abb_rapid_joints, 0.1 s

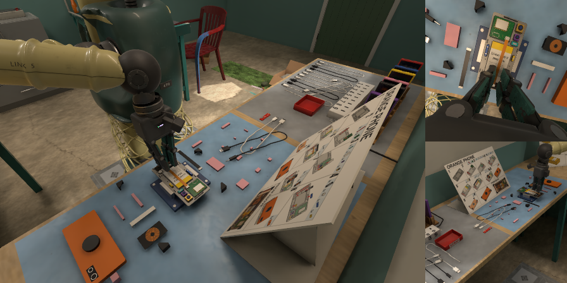R joints 141 59 48 128 -75 -75 59, 585 -270 72, 13 0 -99, 0 -100 0, 13. Torso joints 419. Base. Camera 947 -449 480, -53 52 -67, 70 71 -1
MoveAbsJ [141.4,58.6,47.7,128.0,-74.7,-75.1,59.1], vmax, fine, tool0;
g_MoveTo 12.9;
Set_torso [419.2];
Set_base [0.0,0.0,0.0];

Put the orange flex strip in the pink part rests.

MoveAbsJ [141.1,58.6,47.4,128.1,-75.1,-74.7,59.2], vmax, fine, tool0;
